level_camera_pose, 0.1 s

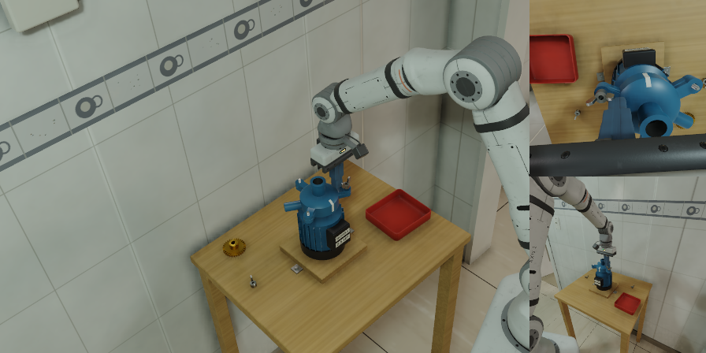R 57 989 1096, 0 100 0, -77 0 -64, 0. Base. Camera 1210, -7 65 75, 99 11 0
R514747524500600500423500436000 B500500500

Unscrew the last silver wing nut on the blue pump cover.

R518746520500600500423500436000
